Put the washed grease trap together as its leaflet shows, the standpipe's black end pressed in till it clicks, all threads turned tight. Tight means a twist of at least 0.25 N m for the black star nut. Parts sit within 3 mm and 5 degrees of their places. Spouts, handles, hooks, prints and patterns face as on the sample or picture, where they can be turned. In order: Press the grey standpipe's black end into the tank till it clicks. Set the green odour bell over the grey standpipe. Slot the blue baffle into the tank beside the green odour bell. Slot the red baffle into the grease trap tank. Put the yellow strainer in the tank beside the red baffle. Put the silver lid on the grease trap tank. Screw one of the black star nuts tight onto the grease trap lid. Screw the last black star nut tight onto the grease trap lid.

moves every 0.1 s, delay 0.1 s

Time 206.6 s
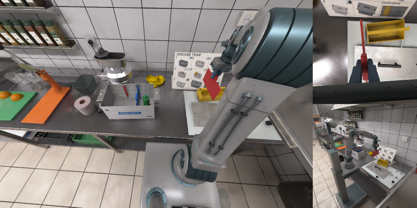C555 R582604373499599515600500508011e546519288 E503554

R445491497500498500500
R445492498500497500500
R446493498500497501500
R446493497500498501500
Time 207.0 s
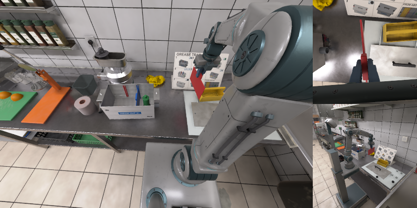C555 R558600371499599515599499511011e542517279 E503554

R445493497500498500500
R445493497500497500500
R445494498
R445495498500498501500
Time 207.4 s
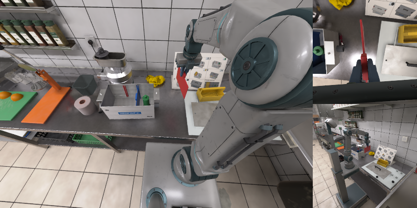C555 R534597370498599515599499515011e539517276 E503554

R445495497500497500500
R445495497500497500500
R445496497
R445497498500498501500
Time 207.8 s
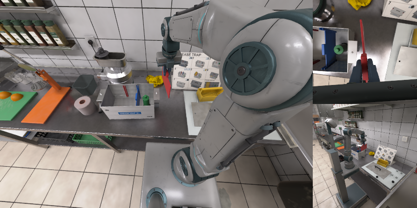C555 R511595369498599515598499518011e536517277 E503554

R445498498500497501500
R445498497
R445499497500498500500
R445500497500497500500
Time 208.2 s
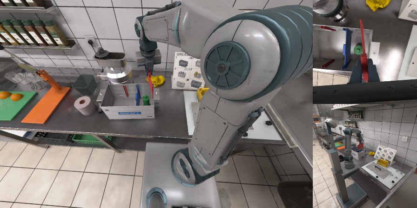C555 R487594367497599514598500521011e530519283 E503554

R445502498e476508517
R445504498500498501500
R445506497
R448509497501498500500
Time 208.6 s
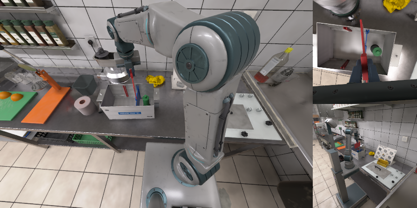C555 R463595366497599514597500525011e521522291 E503554

R456514498
R466519498
R481518499
R493514499500499501500
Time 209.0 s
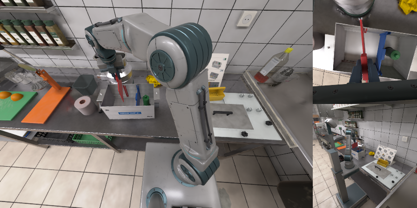C555 R444601365497599515597499526011e510528298 E503554

R500507500
hold
hold
hold
